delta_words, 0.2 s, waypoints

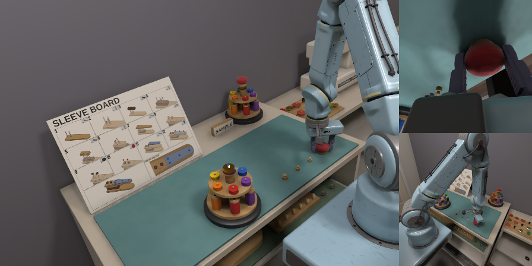R 309 615 866, 0 100 0, 100 0 -1, 44. Camera 645, -6 51 86, 99 12 0

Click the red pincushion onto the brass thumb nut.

R right 0 close 10
